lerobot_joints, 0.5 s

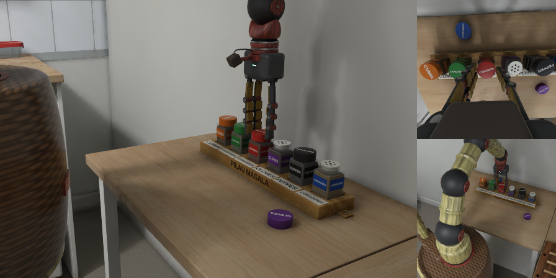R joints -23 35 35 74 0 35 1, 620 247 109, 1 0 -100, 37 -93 0, 50. Torso joints 322. Base. Camera 325 -761 416, 16 94 -31, 99 -16 1
{"j1.pos": -22.6, "j2.pos": 34.6, "j3.pos": 34.6, "j4.pos": 74.4, "j5.pos": 0.1, "j6.pos": 35.5, "j7.pos": 0.9, "grip.pos": 38, "t1.pos": 322.2, "forward.pos": 0.0, "left.pos": 0.0, "turn_left.pos": 0.0}

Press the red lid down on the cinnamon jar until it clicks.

{"j1.pos": -22.7, "j2.pos": 33.5, "j3.pos": 34.4, "j4.pos": 74.9, "j5.pos": 0.1, "j6.pos": 36.2, "j7.pos": 1.0, "grip.pos": 43, "t1.pos": 322.2, "forward.pos": 0.1, "left.pos": 0.1, "turn_left.pos": 0.0}
